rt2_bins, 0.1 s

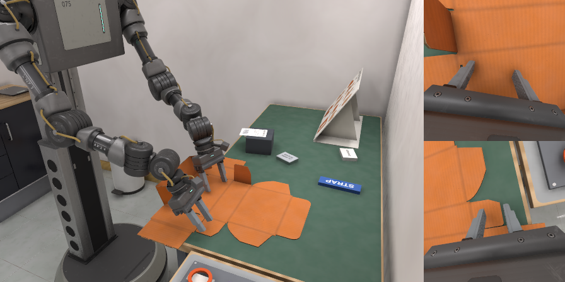R 692 -199 858, 52 8 -85, 4 -100 -7, 36. L 611 27 837, 34 -10 -93, -28 -96 0, 76. Base. Camera 1074 -835 1476, -43 79 -43, 88 47 -3

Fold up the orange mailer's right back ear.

0 128 128 128 128 128 128 172 128 128 128 128 128 128 79 128 128 128
